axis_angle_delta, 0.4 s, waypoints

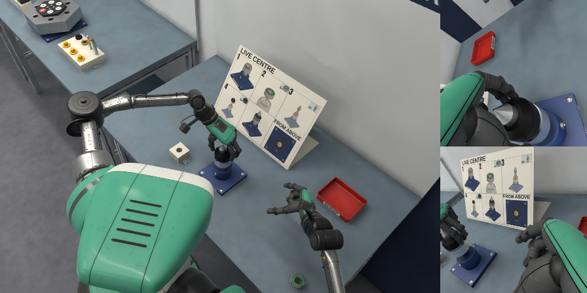R 454 -30 201, -21 79 -57, 97 25 -1, 62, tips 15 -6 124, 15 99 125, 6 44 75, -10 40 66, -21 39 59. L 480 244 137, 1 1 -100, -32 95 1, 62, tips 15 -8 125, 23 -85 126, 7 -85 126, -10 -41 66, -21 -39 60. Base. Camera -60 -335 1170, 42 46 -78, 74 -68 0

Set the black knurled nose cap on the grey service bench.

right position: 0.0 0.0 0.0; gripper: 6.3; thumb: 0.0 0.0 0.0; index: 0.0 0.0 0.0; middle: 0.0 0.0 0.0; ring: 0.0 0.0 0.0; little: 0.0 0.0 0.0
left position: 0.0 -0.2 0.0; rotation: 0.00 0.01 -1.00 52.6; gripper: 6.2; thumb: 0.0 0.1 0.0; index: 0.0 -0.1 0.0; middle: 0.0 0.0 0.0; ring: 0.0 0.0 0.0; little: 0.0 0.0 0.0
base: 0.0 0.0 0.0
